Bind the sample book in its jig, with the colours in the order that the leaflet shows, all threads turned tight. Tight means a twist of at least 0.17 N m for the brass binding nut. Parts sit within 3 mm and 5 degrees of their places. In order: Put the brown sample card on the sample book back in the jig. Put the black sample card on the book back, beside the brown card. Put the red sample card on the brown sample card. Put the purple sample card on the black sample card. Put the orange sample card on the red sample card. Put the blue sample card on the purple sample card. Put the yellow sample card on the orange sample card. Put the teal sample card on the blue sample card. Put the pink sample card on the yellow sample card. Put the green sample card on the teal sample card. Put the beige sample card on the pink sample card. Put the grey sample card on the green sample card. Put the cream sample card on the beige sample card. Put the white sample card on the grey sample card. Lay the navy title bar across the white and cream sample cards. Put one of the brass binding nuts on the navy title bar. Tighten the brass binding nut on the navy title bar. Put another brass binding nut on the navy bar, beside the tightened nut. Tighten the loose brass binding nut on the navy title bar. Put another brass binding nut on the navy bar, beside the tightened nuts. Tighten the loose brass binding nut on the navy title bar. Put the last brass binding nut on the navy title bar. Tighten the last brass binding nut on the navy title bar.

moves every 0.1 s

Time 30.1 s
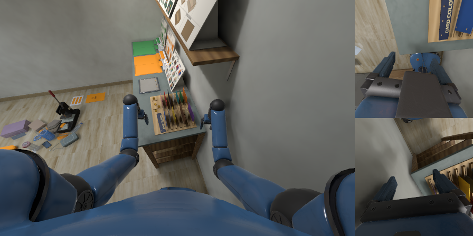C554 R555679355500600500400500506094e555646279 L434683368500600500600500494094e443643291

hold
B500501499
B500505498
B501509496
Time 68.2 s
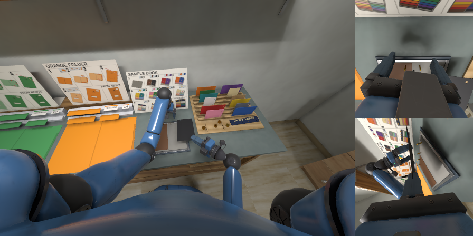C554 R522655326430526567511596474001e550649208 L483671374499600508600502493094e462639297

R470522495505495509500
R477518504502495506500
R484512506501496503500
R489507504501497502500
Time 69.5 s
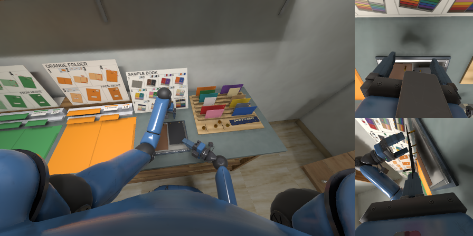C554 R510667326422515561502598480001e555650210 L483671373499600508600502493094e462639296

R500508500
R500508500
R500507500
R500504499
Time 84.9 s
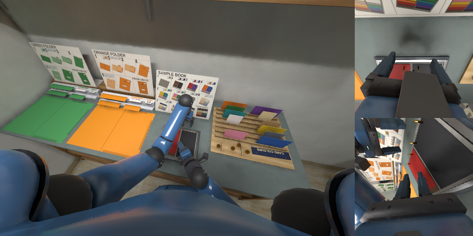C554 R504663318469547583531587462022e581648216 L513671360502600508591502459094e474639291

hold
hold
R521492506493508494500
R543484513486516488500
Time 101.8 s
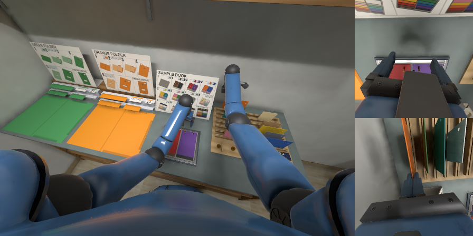C554 R590653396521598502482506402005e566609318 L513671360502600508591502459094e474639290

R492482494512487505500
R491481490515485504500
R490482486516484502500
R489483481516484500500
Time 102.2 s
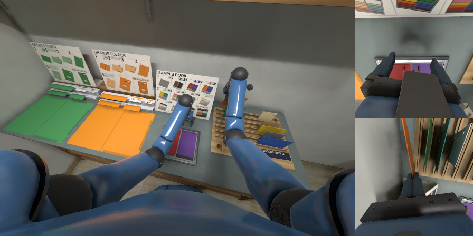C554 R586645392514596525501525403005e566625307 L513671360502600508591502459094e474639291

R487487478516484499500
R486492475516484498500
R483497471516485498500
R479501468516484498500
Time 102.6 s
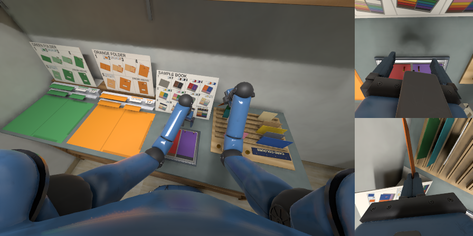C554 R578641379506584553527550418005e564640289 L513671360502600508591502459094e474639291

R475505466516484498500
R472508463516484499500
R469509461515485501500
R467509461514486503500
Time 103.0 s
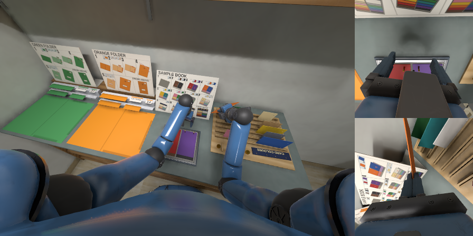C554 R567644364494571570543565437005e559652262 L513671360502600508591502459094e474639291

R466509461512488504500
R467509460511489506500
R467508459511491508500
R467506459510493509500
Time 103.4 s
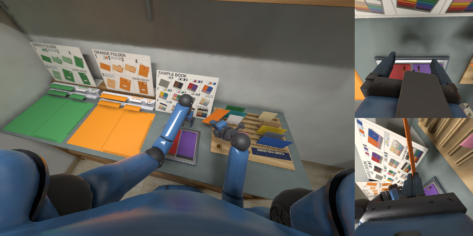C554 R550648344475555580545580460005e554655232 L513671360502600508591502459094e474639291

R468505458508494511500
R470504456507495513500
R473504455506497515500
R474504454504499517500
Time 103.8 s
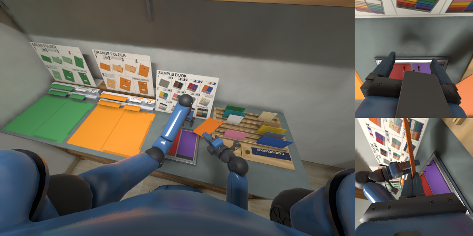C554 R537650325460540583529591471005e549647203 L513671360502600508591502459094e474639291

R474504455501500519500
R474505457498499521500
R470507467496494520500
R464507482496488517500
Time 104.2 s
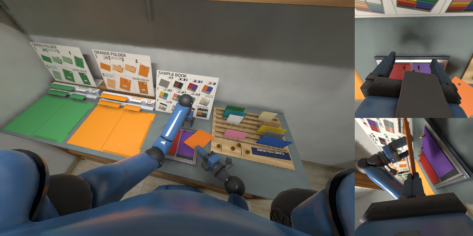C554 R525653308446528579503595468005e551634182 L513671360502600508591502459094e474639291

R459505497497483514500
R458503509498479511500
R457503517499478510500
R457504523499479510500
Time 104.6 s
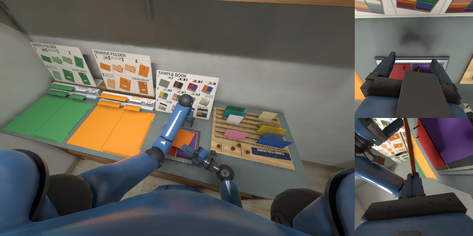C554 R506654312421518558495594465005e557643195 L513671360502600508591502459094e474639291

R464506524498483509500
R474509521497488508500
R483509516498493505500
R490507511499496503500
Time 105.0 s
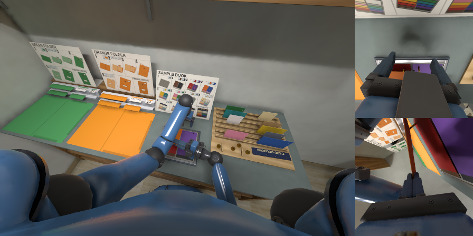C554 R496658321411510545491592461005e558651214 L513671360502600508591502459094e474639290

R495504505
R498501502500499501500
hold
hold
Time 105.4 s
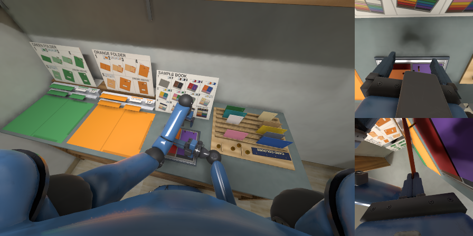C554 R495659322410509543490591461005e558652217 L513671360502600508591502459094e474639291

R500500499
R496499496
R492499494
R494499495
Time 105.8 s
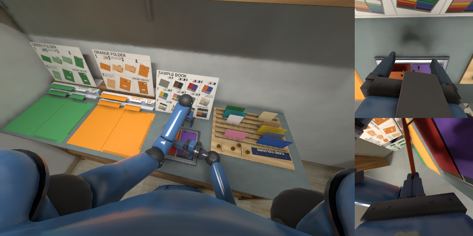C554 R493659320410509543490591461005e559652216 L513671360502600508591502459094e474639291

hold
hold
hold
R504499505
R507499509500499500500
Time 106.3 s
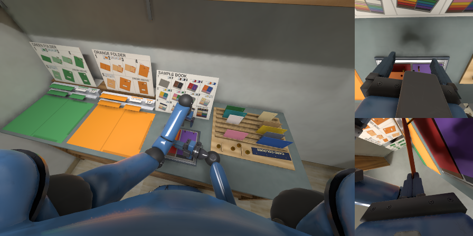C554 R493658321410509543490591461005e559652216 L513671360502600508591502459094e474639291

R506500507
hold
hold
hold
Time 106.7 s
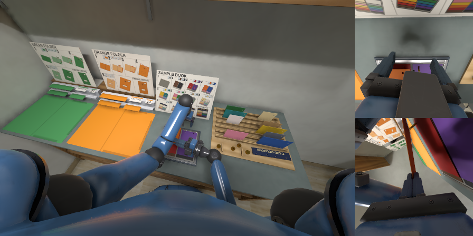C554 R495659322410509543491591461005e558652218 L513671360502600508591502459094e474639291

hold
hold
R500502500501501501500
R500505500501502501500
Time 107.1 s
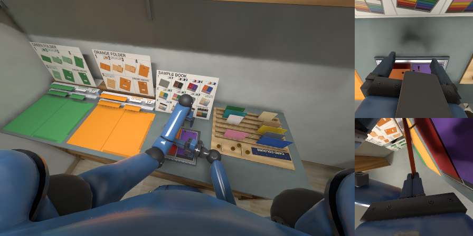C554 R495659322410508543490592461005e558652218 L513671360502600508591502459094e474639291

R500507499
R500508499
R500508500
R500507500
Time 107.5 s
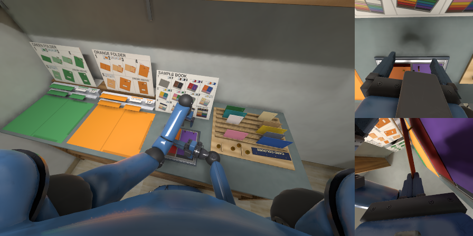C554 R495662322411508544489592462005e558652217 L513671360502600508591502459094e474639291

R500505500
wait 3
R500499500500500500517
hold
hold
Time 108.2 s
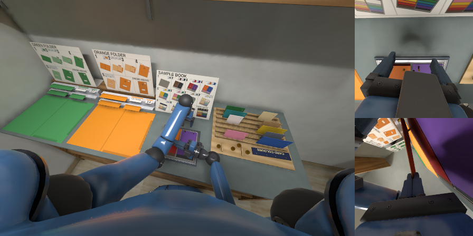C554 R495664322411508544489592461005e558652217 L513671360502600508591502459094e474639291

hold
hold
hold
R499503498502499496500
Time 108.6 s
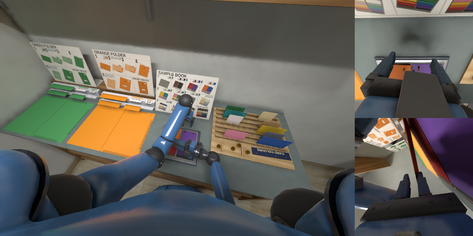C554 R495664322411508544489592462022e558652217 L513671360502600508591502459094e474639291

R498508495505498489500
R497511493506497485500
R497512492506496483500
R498512492507496483500
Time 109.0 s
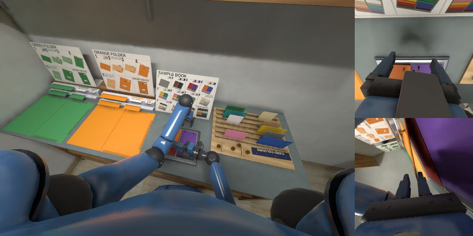C554 R494668320412523542510595469022e559652216 L513671360502600508591502459094e474639291

R498512492507496483500
R498511491506497484500
R499509488505497486500
R501505483503499489500
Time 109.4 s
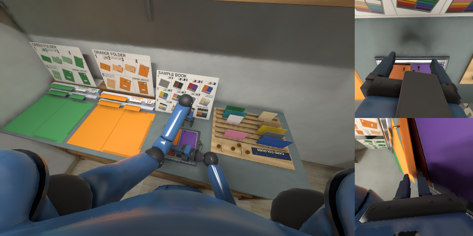C554 R493673315418540540535592480022e562651214 L513671360502600508591502459094e474639291

R505499480501502493500
R517495487497507492500
R534494502494514487500
R547495513492518484500
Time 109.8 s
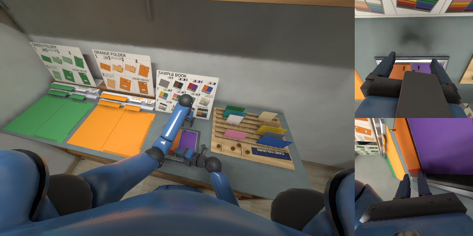C554 R499672310427551545544586475022e565648207 L513671360502600508591502459094e474639291

R554496516492519483500
R557496515492520483500
R558496512492519484500
R558495510492519485500
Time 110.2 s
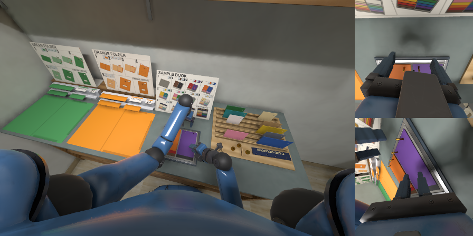C554 R526670316461574555553567448022e559649208 L513671360502600508591502459094e474639291

R558495508493519485500
R558494507493518484500
R558492506493518485500
R558490505493519485500
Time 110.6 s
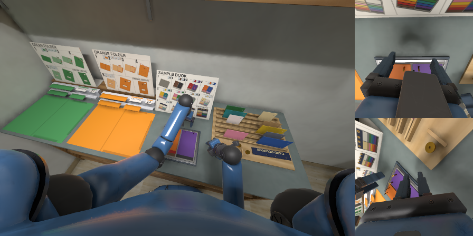C554 R551667319494584553548549428022e555652216 L513671360502600508591502459094e474639291

R558489504493519485500
R558488503493518486500
R557486503493518486500
R557485503493519486500
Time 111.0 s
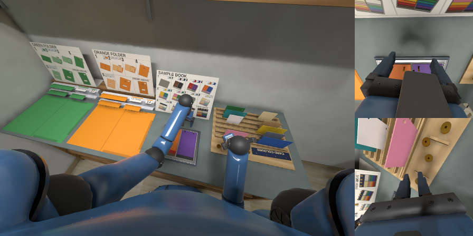C554 R577661321525587542534532412022e554655230 L513671360502600508591502459094e474639291

R556485502493520486500
R556485502493520486500
R556485503492520486500
R556487504491520487500
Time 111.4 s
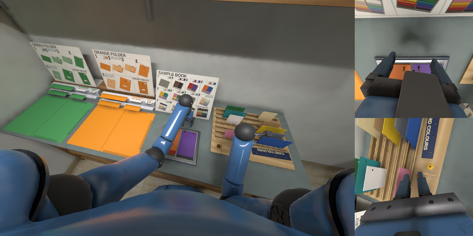C554 R602655321553583520511517402022e557655247 L513671360502600508591502459094e474639291

R555489504491520487500
R551491504491518488500
R544493505491516491500
R534495505493513493500
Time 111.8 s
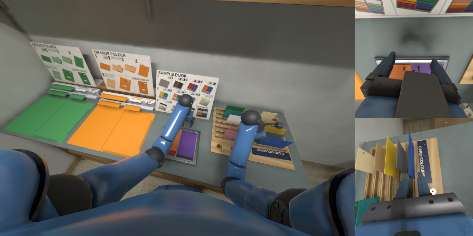C554 R624651323567573493485504401022e563651264 L513671360502600508591502459094e474639290

R524497504495509495500
R514498502497505497500
R505499501
hold
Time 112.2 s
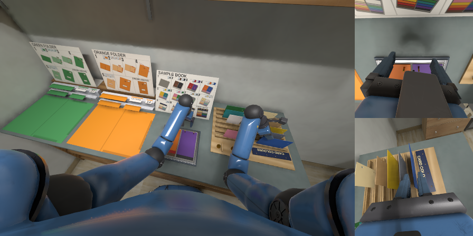C554 R631650324570569483476500403022e566649269 L513671360502600508591502459094e474639290

hold
R499510500
R499519501
R500522501
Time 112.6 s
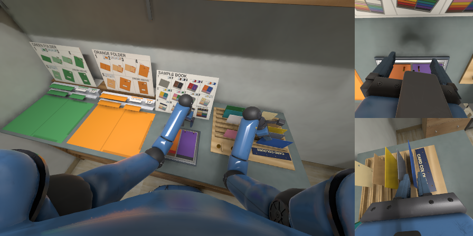C554 R631654324570569483476500403022e565650267 L513671360502600508591502459094e474639291

R500520500
R499512500
hold
hold
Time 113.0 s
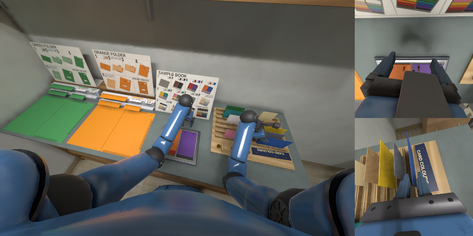C554 R631660325570569483476500403022e564651265 L513671360502600508591502459094e474639291

R500500500500500500478
hold
hold
hold
hold
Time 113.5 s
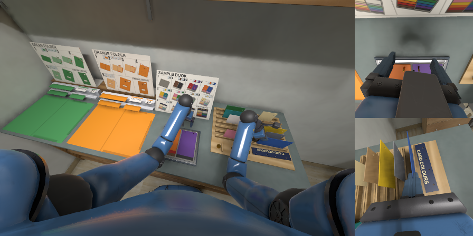C554 R631660325570569483476500403002e564651265 L513671360502600508591502459094e474639291

hold
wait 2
R500486500
R499472500501500500500
R493461500507498498500
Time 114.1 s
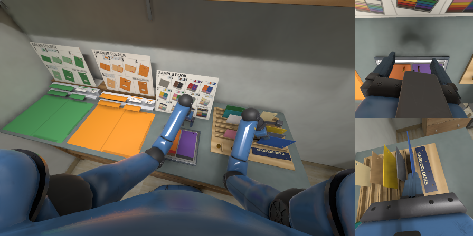C554 R630654325570570483476501403001e565650267 L513671360502600508591502459094e474639291

R486453501513497495500
R482450503516495494500
R480452507517492494500
R479460513516489495500
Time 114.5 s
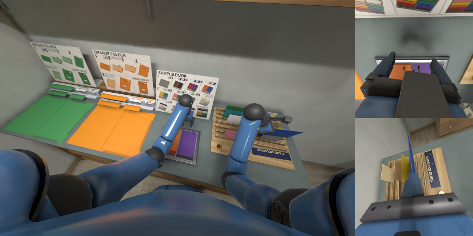C554 R623633326576565506486525404001e563650268 L513671360502600508591502459094e474639291

R477469519516485496500
R476479524515483498500
R474486525513482499500
R471492526512480499500
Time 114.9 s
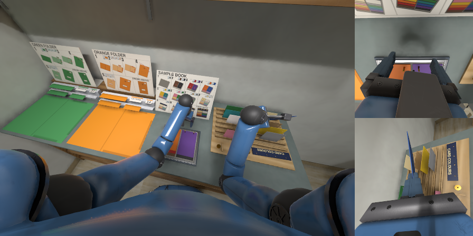C554 R612623336572557538510546412001e560651265 L513671360502600508591502459094e474639291

R469498526511479500500
R466504524510479502500
R463510521509479504500
R459515517509479506500
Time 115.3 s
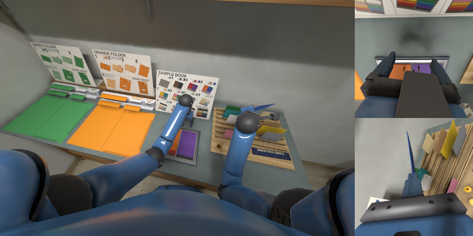C554 R597624347554551567535559427001e557654255 L513671360502600508591502459094e474639291

R457519512508480508500
R455523504507481510500
R454526498507481512500
R454528490506482515500
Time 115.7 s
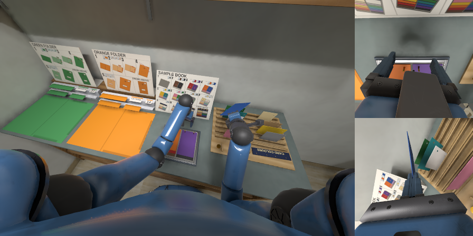C554 R577634350524547585544572447001e555655238 L513671360502600508591502459094e474639291

R455528482505485517500
R458527474505487518500
R461525468504489519500
R465522462502492520500
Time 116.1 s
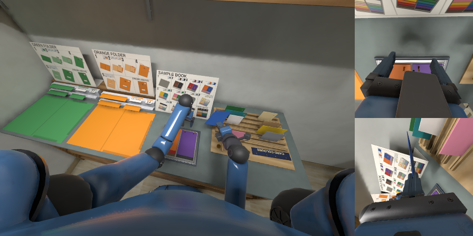C554 R558645339494543590532586461001e551651214 L513671360502600508591502459094e474639291

R468519458502494521500
R472515455502497521500
R475512453501499521500
R476509452501499521500
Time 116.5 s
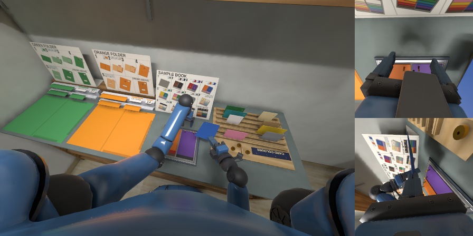C554 R547651323478537590508593464001e548639188 L513671360502600508591502459094e474639291

R474508456502497519500
R466513477504491513500
R460518500507485506500
R466519513506485502500
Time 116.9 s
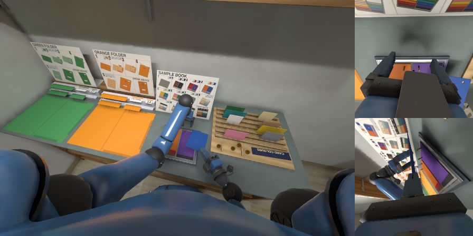C554 R531657310459524588490595469001e556632179 L513671360502600508591502459094e474639291

R476517516504489500500
R484512512503492499500
R489507506502495500500
R495503502501498500500
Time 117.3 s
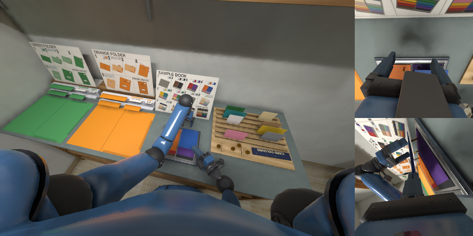C554 R523663314448520583493596473001e558638187 L513671360502600508591502459094e474639290

hold
R500499500
hold
hold
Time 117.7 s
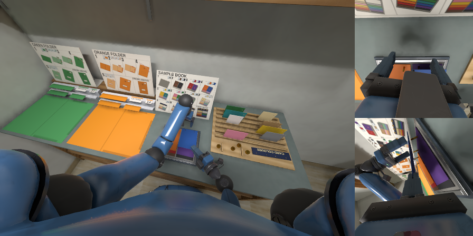C554 R523663315448520583494596473001e559638187 L513671360502600508591502459094e474639291

R499503501
R499506501
R500507501
R500509500
